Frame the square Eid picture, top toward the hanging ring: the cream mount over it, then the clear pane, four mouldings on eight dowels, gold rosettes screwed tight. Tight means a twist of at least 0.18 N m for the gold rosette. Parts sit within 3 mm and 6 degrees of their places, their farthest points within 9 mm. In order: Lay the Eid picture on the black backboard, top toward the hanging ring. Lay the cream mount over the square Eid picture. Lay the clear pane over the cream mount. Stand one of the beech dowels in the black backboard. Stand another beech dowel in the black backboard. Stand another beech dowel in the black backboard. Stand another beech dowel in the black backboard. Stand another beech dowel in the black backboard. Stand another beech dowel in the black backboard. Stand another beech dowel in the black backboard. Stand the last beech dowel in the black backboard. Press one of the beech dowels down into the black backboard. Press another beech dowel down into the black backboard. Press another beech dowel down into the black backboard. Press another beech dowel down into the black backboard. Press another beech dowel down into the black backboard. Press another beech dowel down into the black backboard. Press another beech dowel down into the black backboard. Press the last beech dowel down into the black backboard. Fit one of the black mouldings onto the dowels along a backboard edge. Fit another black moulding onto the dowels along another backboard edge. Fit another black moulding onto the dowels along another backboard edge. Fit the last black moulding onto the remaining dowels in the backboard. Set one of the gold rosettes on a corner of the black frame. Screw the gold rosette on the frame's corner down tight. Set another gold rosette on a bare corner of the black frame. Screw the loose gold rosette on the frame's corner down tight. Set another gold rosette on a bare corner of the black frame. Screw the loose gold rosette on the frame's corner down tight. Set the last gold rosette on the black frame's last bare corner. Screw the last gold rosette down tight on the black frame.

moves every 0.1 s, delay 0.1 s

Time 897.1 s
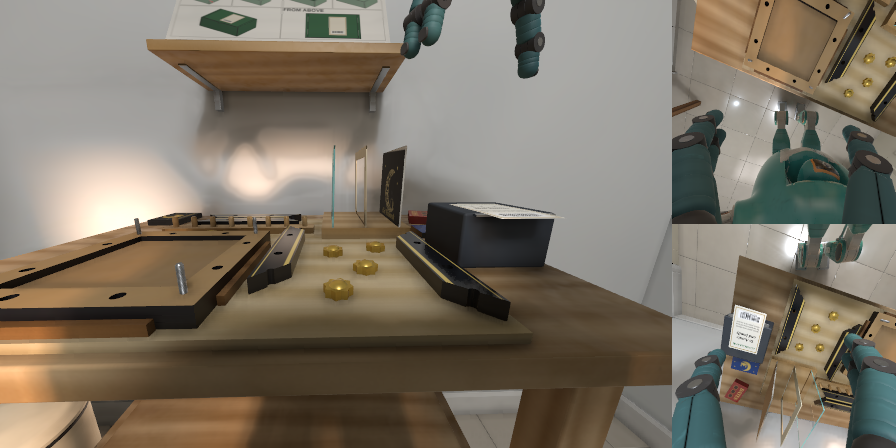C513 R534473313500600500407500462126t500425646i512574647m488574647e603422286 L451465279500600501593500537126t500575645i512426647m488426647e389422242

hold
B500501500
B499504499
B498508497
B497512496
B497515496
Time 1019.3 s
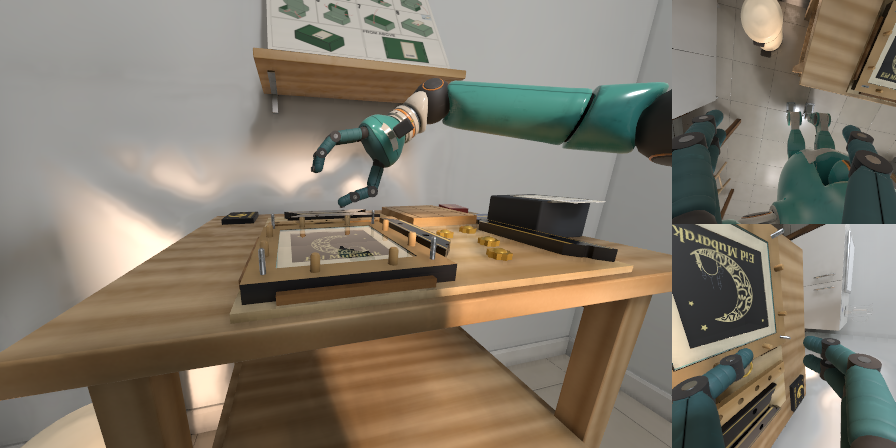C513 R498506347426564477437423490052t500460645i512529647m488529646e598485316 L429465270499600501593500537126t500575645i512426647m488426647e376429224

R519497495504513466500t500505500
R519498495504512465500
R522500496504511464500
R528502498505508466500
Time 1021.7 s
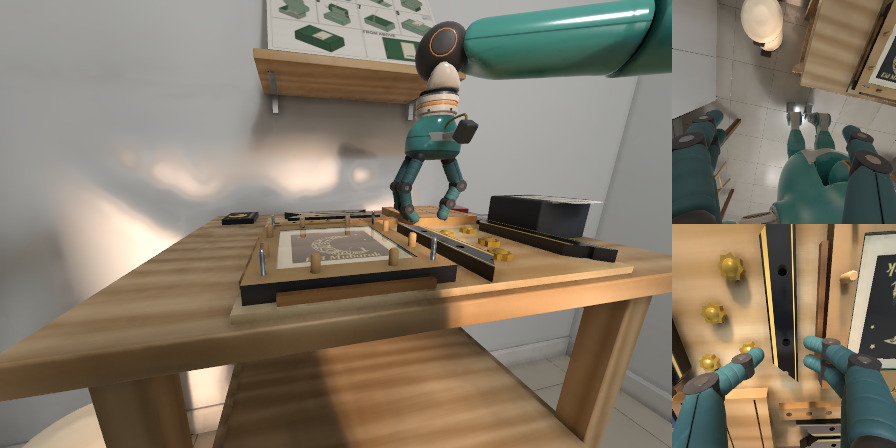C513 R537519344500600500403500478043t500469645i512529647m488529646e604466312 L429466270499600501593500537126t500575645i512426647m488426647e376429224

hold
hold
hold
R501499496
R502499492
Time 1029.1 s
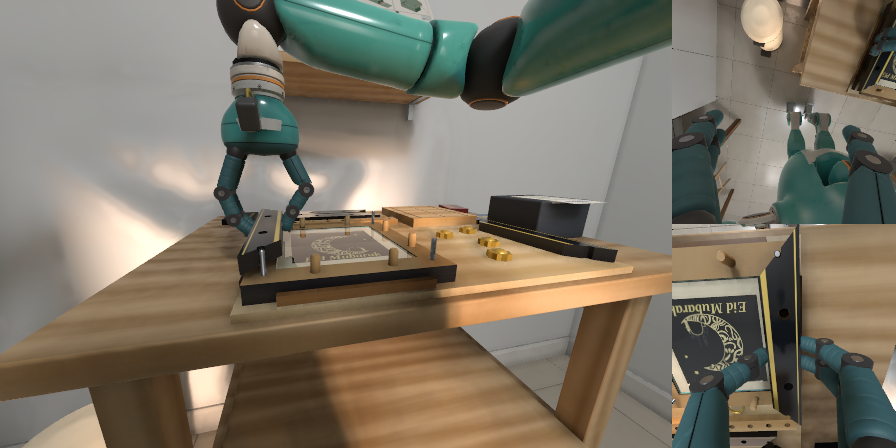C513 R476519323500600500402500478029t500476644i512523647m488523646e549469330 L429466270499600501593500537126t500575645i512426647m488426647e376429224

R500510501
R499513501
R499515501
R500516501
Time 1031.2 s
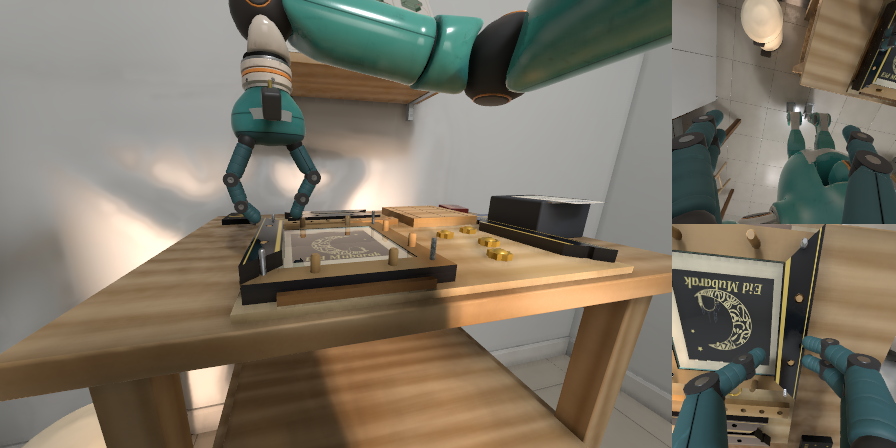C513 R478515329501600500409500458040t500471645i512528647m488528646e552467330 L429466270499600501593500537126t500575645i512426647m488426647e376429224

R519501544500454500500m500501500e515501499
R519501545500454500500e511499499
R519500545501454500500e509499499
R520501544501454500500e505500500
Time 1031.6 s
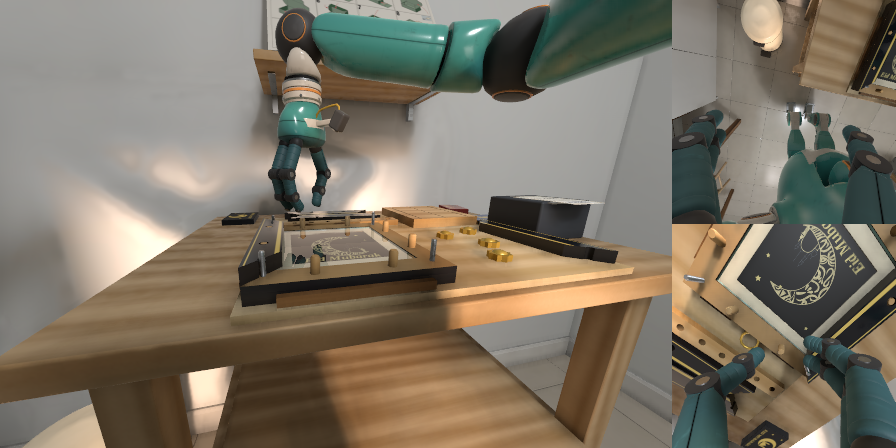C513 R487514349501600500454500411042t500470646i512529647m488529647e558467330 L429466270499600501593500537126t500575645i512426647m488426647e376429224

R519502544500458501500e502499500
R519508543500467500500
R516511538501478500500
R511511526501489500500
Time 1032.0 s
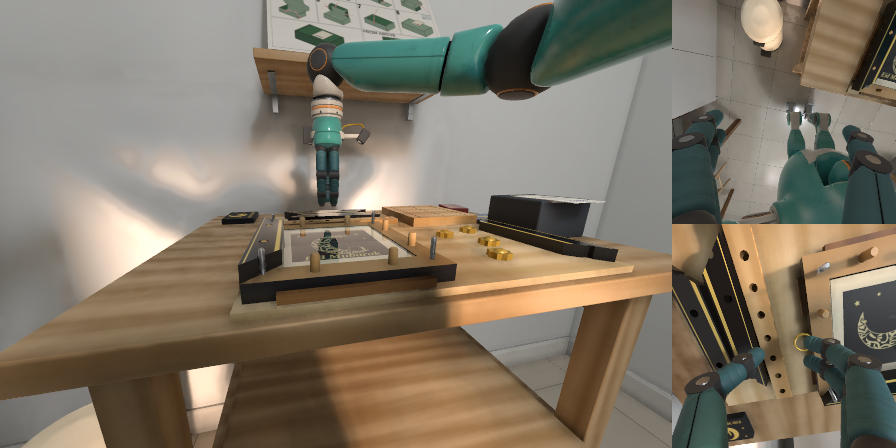C513 R495515368501600499512499401043t500470646i512529647m488529647e558466330 L429465270499600501593500537126t500575645i512426647m488426647e376429224

R507509515
hold
R500501501
hold
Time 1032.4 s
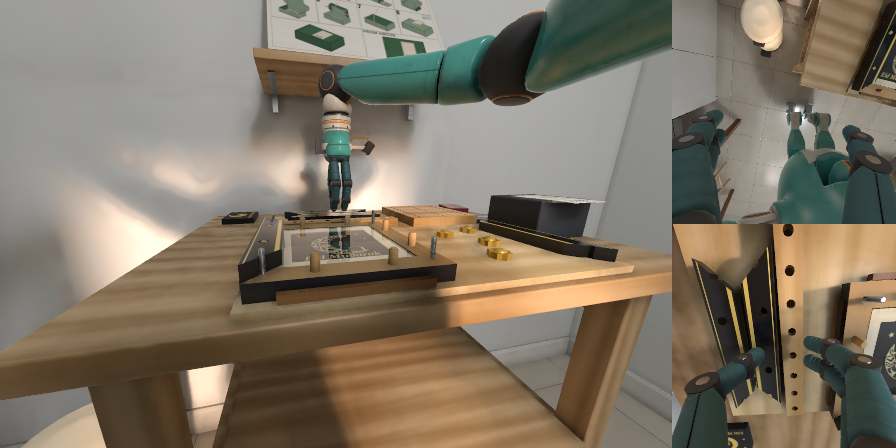C513 R499519376501600500521500402043t500470646i512529647m488529647e557468330 L429465270499600501593500537126t500575645i512426647m488426647e376429224

hold
hold
R500504500493501499500
R500507499488502498500
R499509499491501498500
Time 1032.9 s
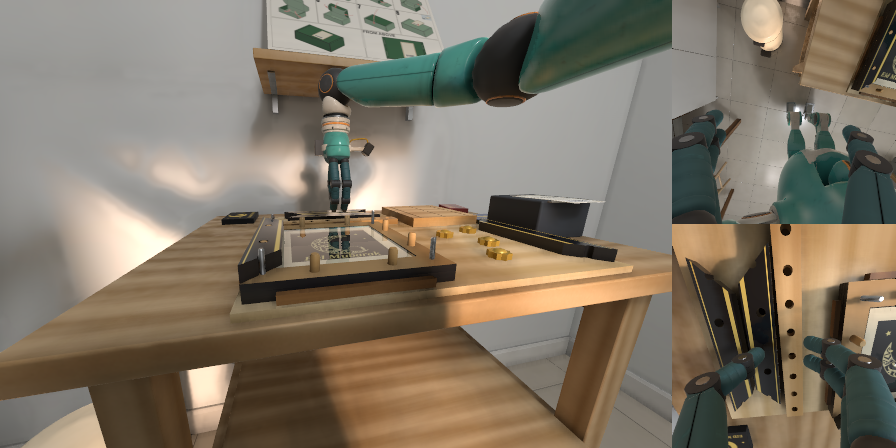C513 R499520376502600493520493402043t500470646i512529647m488529647e555468330 L429465270499600501593500537126t500575645i512426647m488426647e376429224

R500508499
R500507499
R501506500
R501506496
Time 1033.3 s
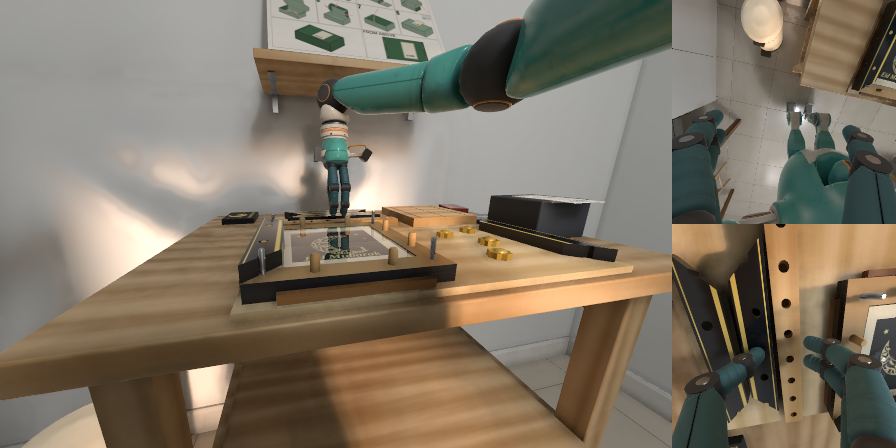C513 R499522376503599489520489403042t500470645i512529647m488529647e551470331 L429465270499600501593500537126t500575645i512426647m488426647e376429224

R502506492t500499500
R503506489
R503506488
R503506488t500506500
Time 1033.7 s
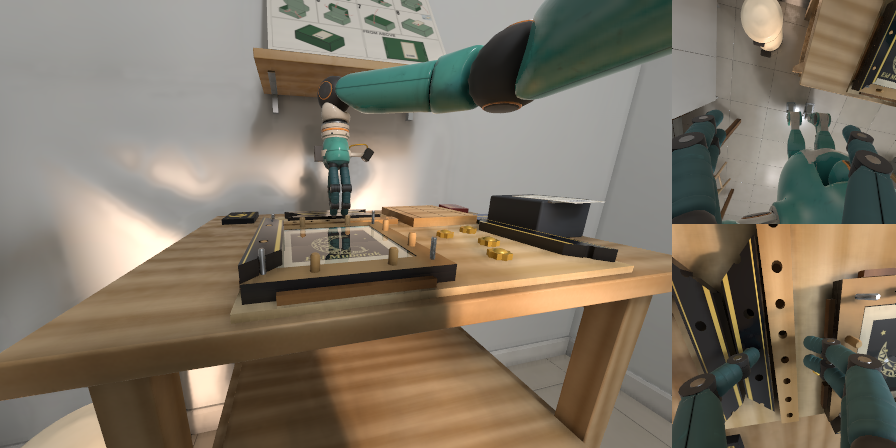C513 R499522373502600491520490402049t500464646i512529647m488529647e554470331 L429465270500600501593500537126t500575645i512426647m488426647e376429224

R503506488t500508500
R503506488t500510500
R503507487t500514499
R503507487t500512499
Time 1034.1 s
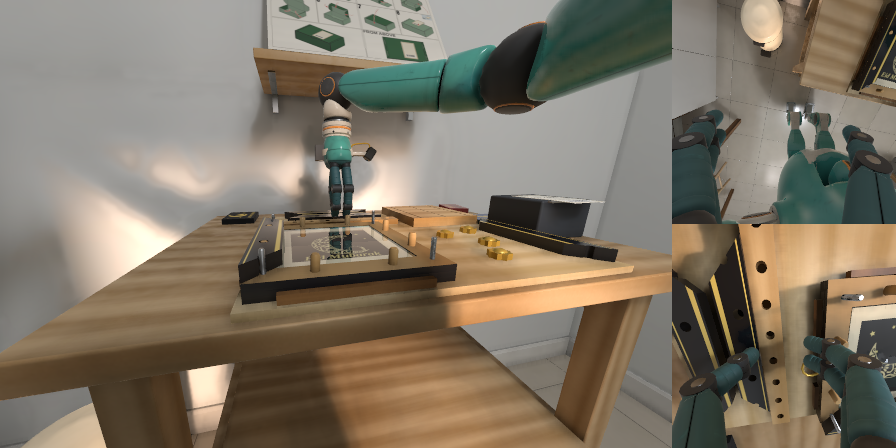C513 R500522370502600491520491402050t500462646i512529647m488529647e558471330 L429465270500600501593500537126t500575645i512426647m488426647e376429224

R503507487t500514498
R502504493t500504499
Rt500498500
Rt500495500
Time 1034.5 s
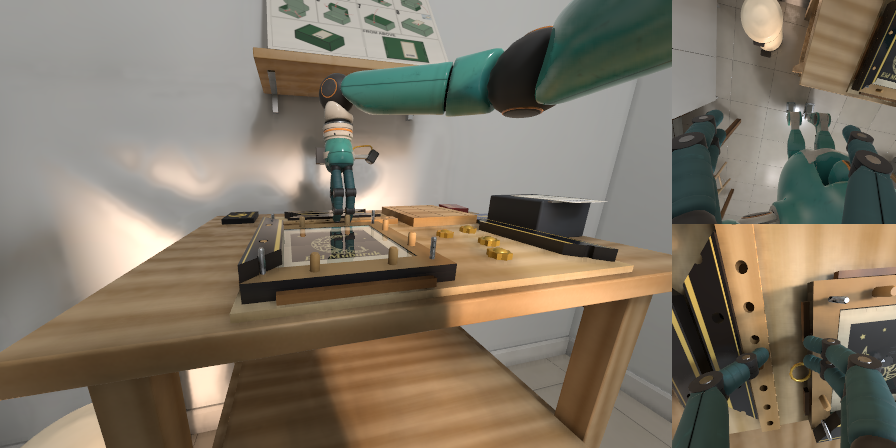C513 R501524365503599489520489403038t500474645i512529647m488529647e561472330 L429465270500600501593500537126t500575645i512426647m488426647e376429224

hold
Rt500496501
hold
hold
R500497500
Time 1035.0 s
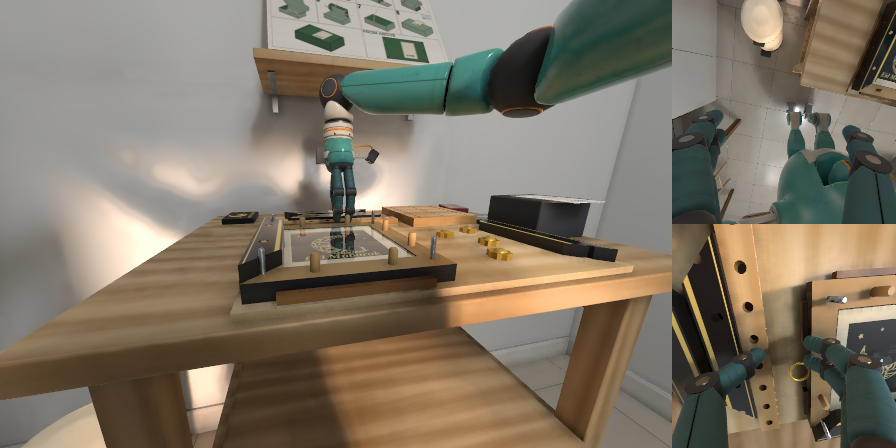C513 R501524365503599489520488403042t500470645i512529647m488529647e561472330 L429465270499600501593500537126t500575645i512426647m488426647e376429224

R500494502t500498500
R498495508503501501500t500499500
R497499514506500501500t500501500e498495500
R497501517508500501500t500501500
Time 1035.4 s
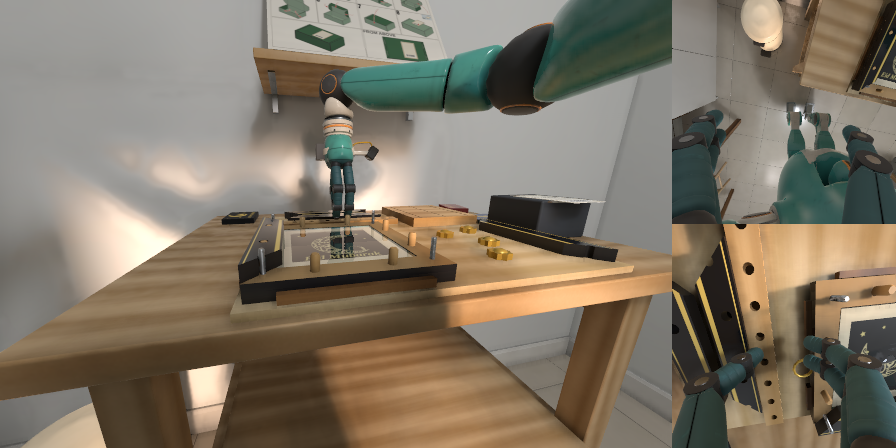C513 R500522368502600491519491402044t500468646i512529647m488529647e560471330 L429465270499600501593500537126t500575645i512426647m488426647e376429224

R497501517508500502500
R498501510505500501500
hold
hold
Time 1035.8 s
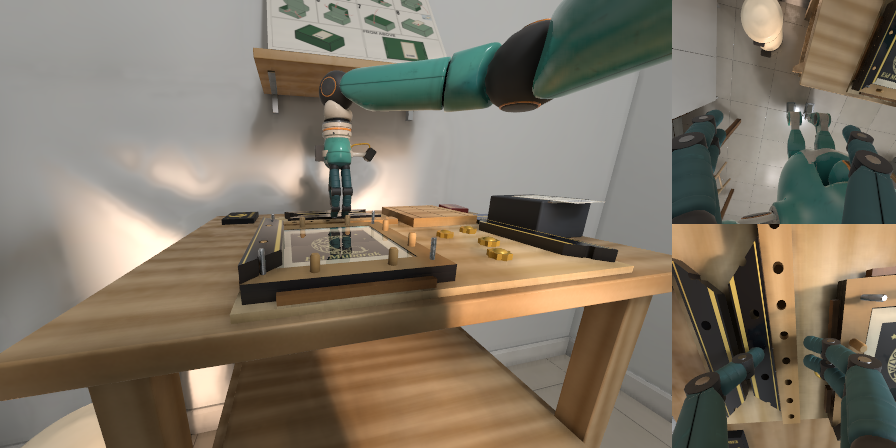C513 R499522373501600500519500402043t500469646i512529647m488529647e560470330 L429465270499600501593500537126t500575645i512426647m488426647e376429224

hold
hold
R500497502493499499500
R500494503487498498500
R499499502491498498500
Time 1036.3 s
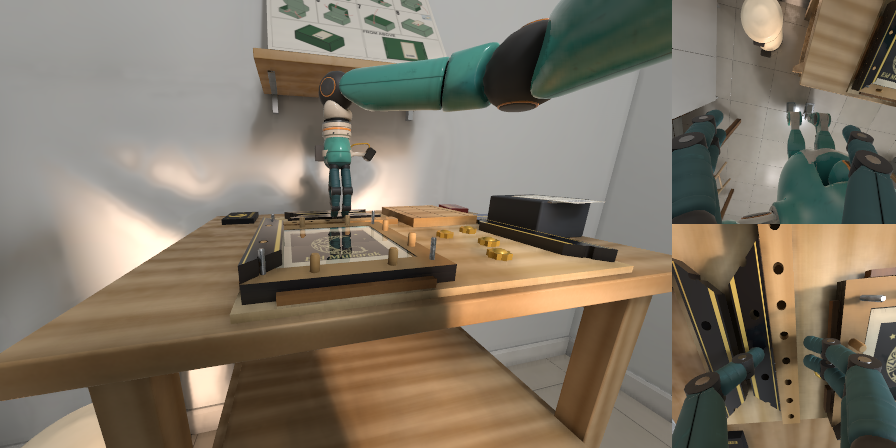C513 R499522374502600496520496402043t500469646i512529647m488529647e557470330 L429465270499600501593500537126t500575645i512426647m488426647e376429224

R500505500497499499500
R501507500
R501506500
R502506496
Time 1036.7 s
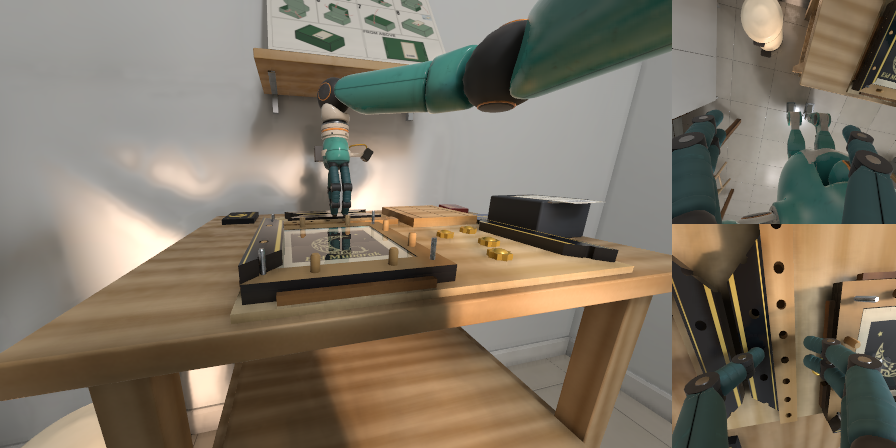C513 R499522374503599488521488403043t500470646i512529647m488529647e552470331 L429465270499600501593500537126t500575645i512426647m488426647e376429224

R503506492
R503506490
R503506489
R503506488t500506500
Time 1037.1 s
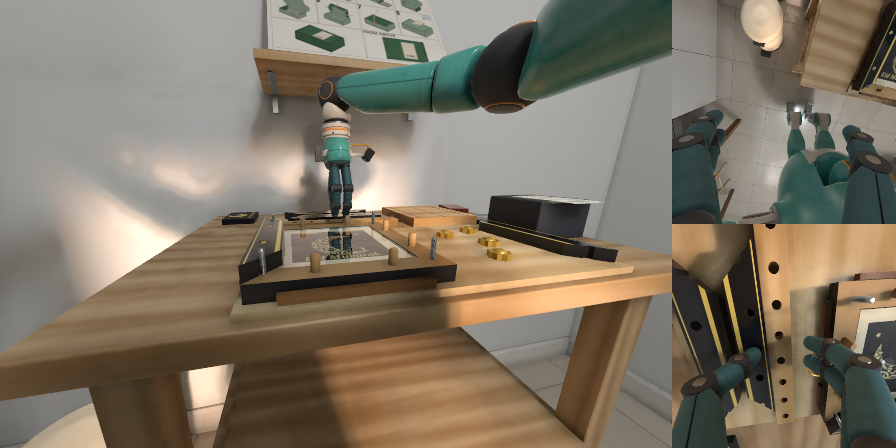C513 R500522372503599490522490403048t500464646i512529647m488529647e555470330 L429466270500600501593500537126t500575645i512426647m488426647e376429224

R504506487t500510499
R504507487t500513499
R503507488t500514498
R502506492t500512498
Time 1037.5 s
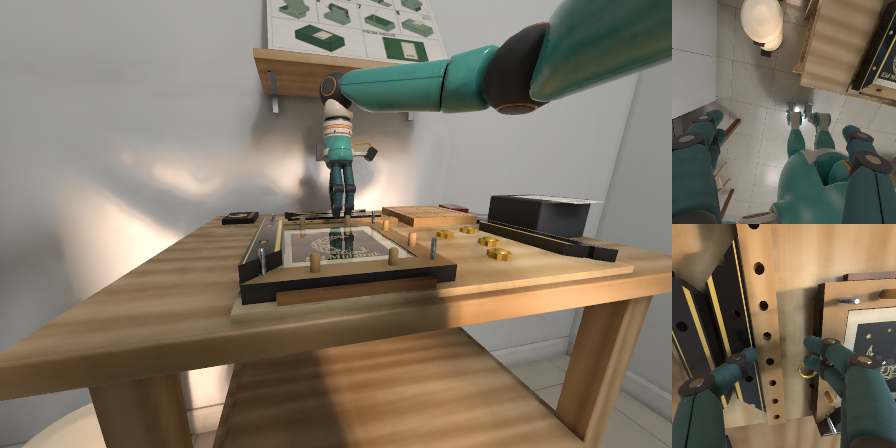C513 R500522368502600490522490403048t500464646i512529647m488529647e559471330 L429466270500600501593500537126t500575645i512426647m488426647e376429224

Rt500501500
Rt500496501
Rt500495501
hold
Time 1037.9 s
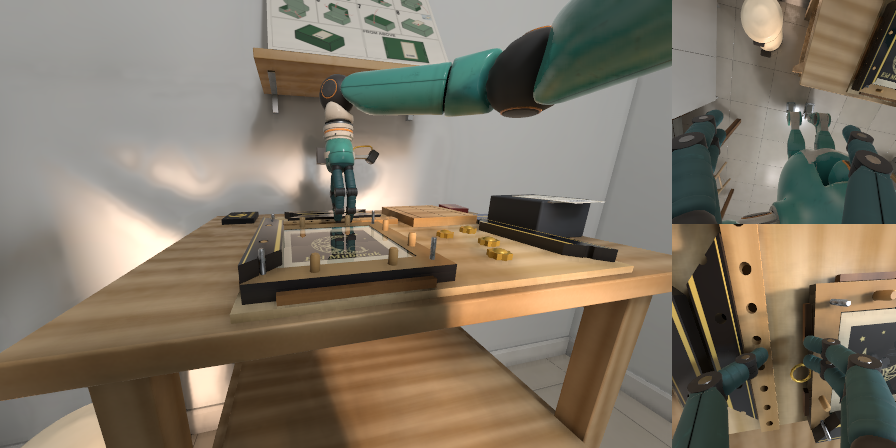C513 R501524366503599488521488403040t500473645i512529647m488529647e560472330 L429465270500600501593500537126t500575645i512426647m488426647e376429224

hold
R500496500
R500493501t500499500
R499495507503500501500
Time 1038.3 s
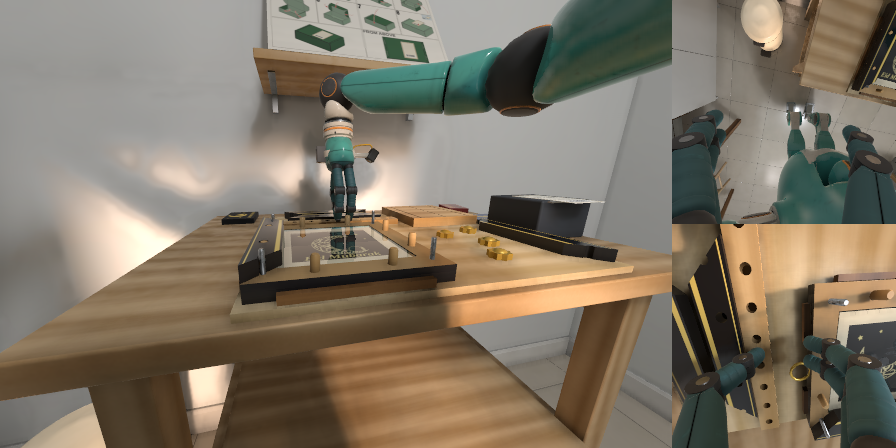C513 R501523366503599488521488403042t500470645i512529647m488529647e560471330 L429465270499600501593500537126t500575645i512426647m488426647e376429224

R497499514507500502500
R496501518508500502500
R496501517507500501500e497496500
R498501510505500501500
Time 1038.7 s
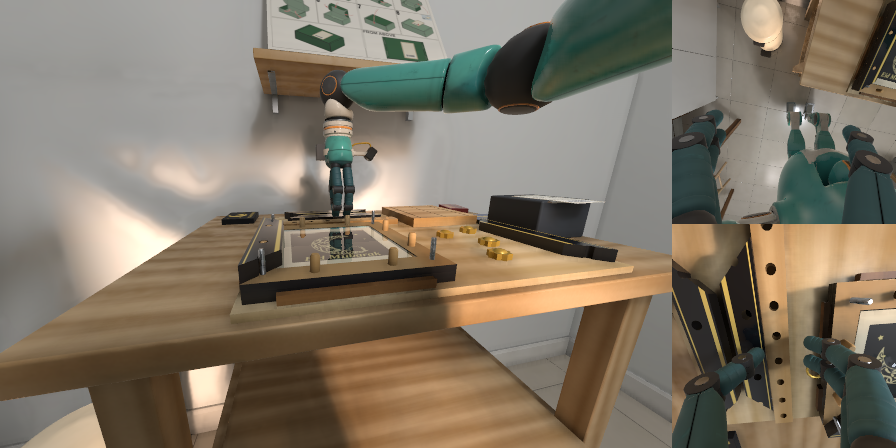C513 R500522372501600497522497402043t500470645i512529647m488529647e559471330 L429465270499600501593500537126t500575645i512426647m488426647e376429224

hold
hold
hold
hold
R500497501493500498500
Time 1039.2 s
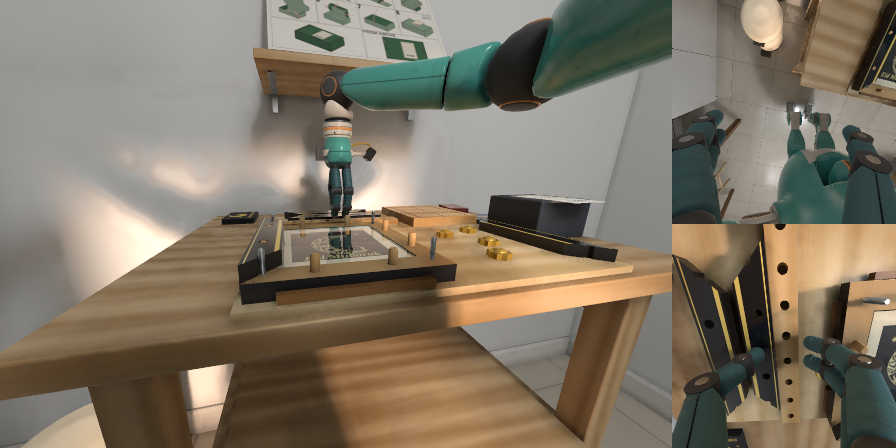C513 R499522374500600500522500402043t500470645i512529647m488529647e560470330 L429465270499600501593500537126t500575645i512426647m488426647e376429224

R501495501488500497500
R500500500491500498500
R500506499
R500508500
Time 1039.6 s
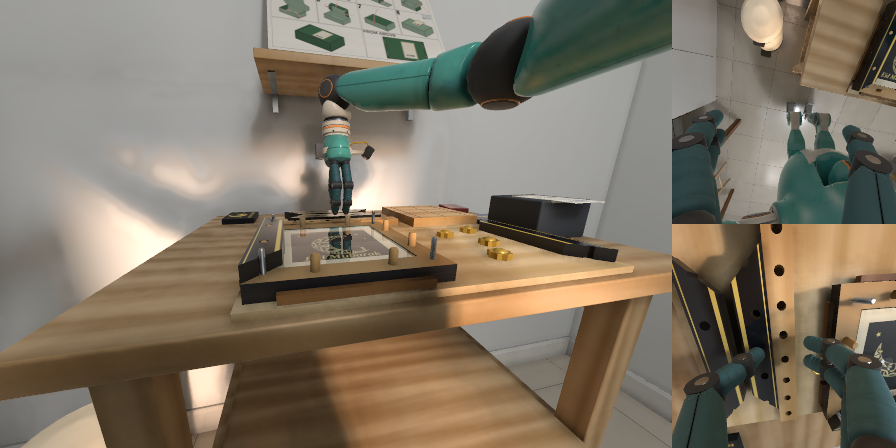C513 R500521374503599488521488403043t500470645i512529647m488529647e553469330 L429465270499600501593500537126t500575645i512426647m488426647e376429224

R501506500
R501506496
R502506492
R503506489t500500501
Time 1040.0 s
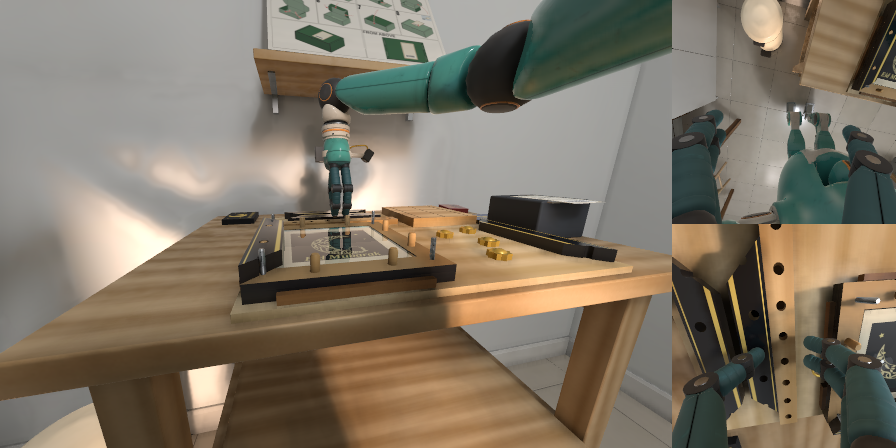C513 R500522374503599489521489403043t500469645i512529647m488529647e554470331 L429465270499600501593500537126t500575645i512426647m488426647e376429224

R503506488498500499500
R503506488t500506500
R503507487t500510500
R504507487t500513499
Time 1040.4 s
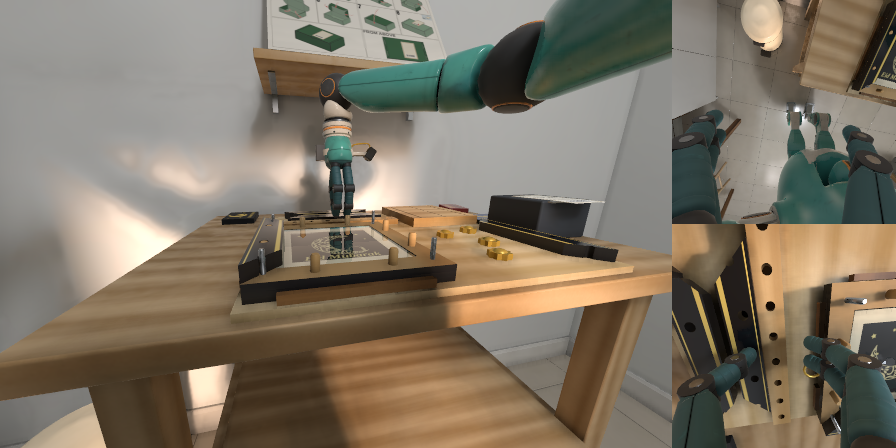C513 R500522370502600491521490403052t500460646i512529647m488529647e558470330 L429465270500600501593500537126t500575645i512426647m488426647e376429224

R504507487t500516499
R503507491t500516498
Rt500505499
Rt500498500
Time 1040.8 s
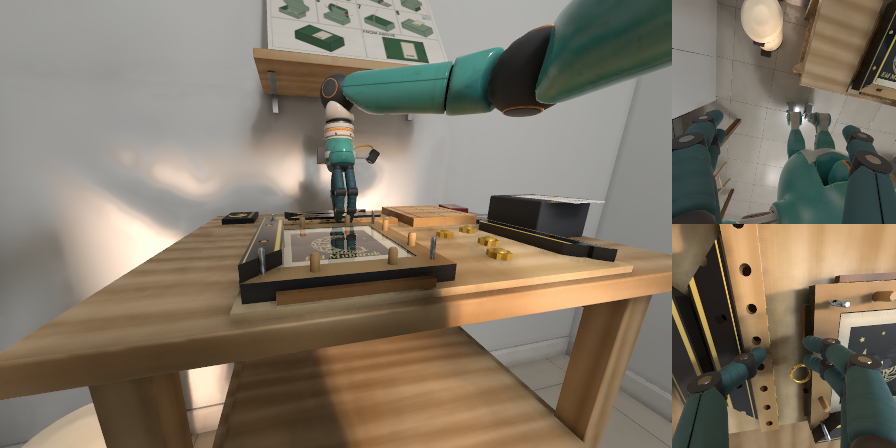C513 R501524366503599489521489403039t500473645i512529647m488529647e561471330 L429465270499600501593500537126t500575645i512426647m488426647e376429224

Rt500495501
Rt500495501
Rt500496500
R500500500t500496500
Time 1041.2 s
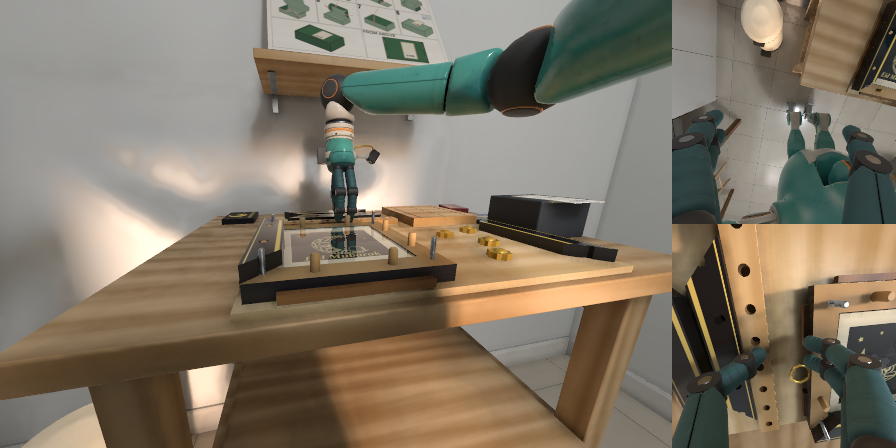C513 R501524366503599488521488403041t500471646i512529647m488529647e560472330 L429465270499600501593500537126t500575645i512426647m488426647e376429224

R500497500
R499494501t500497500
R498495508503500501500t500499500
R497499514507500501500t500501500
